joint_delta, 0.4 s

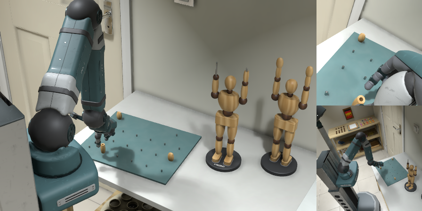R joints -39 47 135 -42 25, 374 291 62, -9 26 -96, 95 33 0, 18, tips 15 24 124, 15 70 126, 7 43 74. Torso joints 626. Camera -395 -1052 1194, 51 67 -54, 80 -60 0

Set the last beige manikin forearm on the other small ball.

R499557473470500487t500507500i500488500m500500500
